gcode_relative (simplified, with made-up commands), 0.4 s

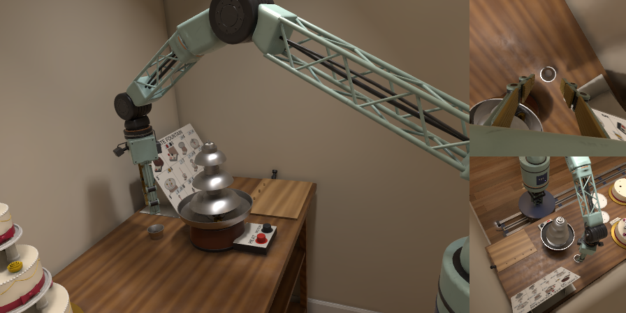R 985 -194 135, -2 0 -100, 70 -71 -1, 74. Camera 286 708 665, 37 -87 -33, -93 -36 -7

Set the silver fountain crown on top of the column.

G91 G1 X1.4 Y0.6 Z-35.4
